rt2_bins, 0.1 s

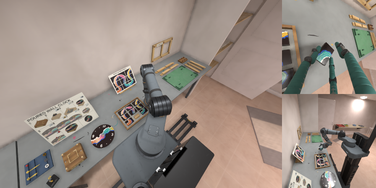R 416 -388 96, 44 -57 -70, 43 -55 72, 60. Base. Head -41 52. Camera -3 120 949, 47 -41 -78, -65 -76 0

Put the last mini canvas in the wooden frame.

0 132 136 128 129 128 148 141 128 128 128 128 128
